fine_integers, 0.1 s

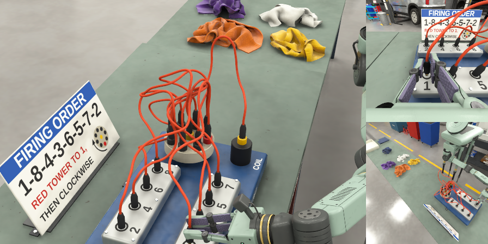R 462 721 128, 94 9 -34, 10 -100 1, 15. Base. Camera 154 1399 911, 36 -74 -57, -90 -44 0
46158,72108,12775,-25240,-1290,-17811,1500,0,0,0

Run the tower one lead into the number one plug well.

46156,72110,12130,-25246,-1297,-17798,6,2,1,0
